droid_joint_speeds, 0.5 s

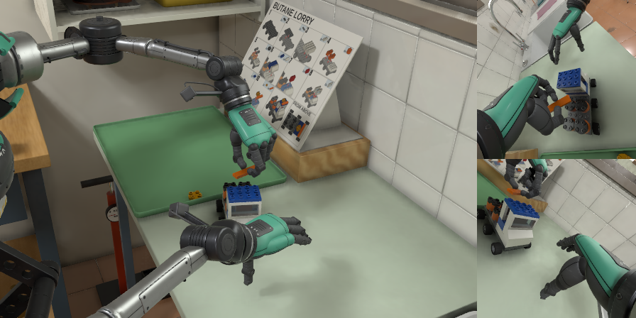R joints 65 55 -73 106 -127 28 -153, 567 -95 65, 26 29 -92, 77 52 38, 96, tips 15 -12 123, 21 106 124, 4 106 125, -13 107 122, -28 104 102. L joints 94 45 -90 89 102 -54 -23, 561 104 119, 0 0 -100, -47 88 0, 4, tips 18 -33 107, 19 -59 108, 6 -45 62, -10 -42 56, -22 -42 51. Torso joints 266. Base. Camera 391 -802 674, 14 86 -49, 99 -16 1

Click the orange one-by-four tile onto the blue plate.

[0.00, 0.00, 0.00, 0.00, 0.00, 0.00, 0.00, 0.00, 0.000, 0.000, 0.000, 0.000, 0.000, 0.000, 0.000, 0.000, 0.000, 0.000, 0.000, 0.000, 0.000, 0.000, 0.000, -0.06, -0.49, 0.21, -0.43, 0.33, -0.46, -0.83, 1.00, 0.000, 0.000, 0.000, 0.000, 0.000, 0.000, 0.000, 0.000, 0.000, 0.000, 0.000, 0.000, 0.000, 0.000, 0.000, 0.000, 0.000, 0.000, 0.000]
